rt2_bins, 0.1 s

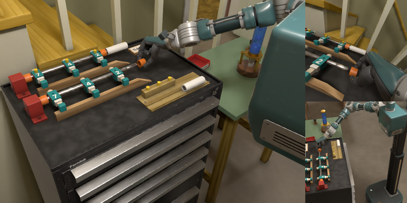R 646 -270 45, 30 36 -88, 95 -24 23, 15, tips 15 24 124, 15 63 126, 7 45 62, -10 43 56, -22 42 51. Base. Camera 18 472 651, 47 -61 -64, -78 -63 2

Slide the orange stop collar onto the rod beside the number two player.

0 129 131 128 128 128 129 254 128 128 128 128 128 128 128 128 128 128 128 128 128 128 128 128 128 128
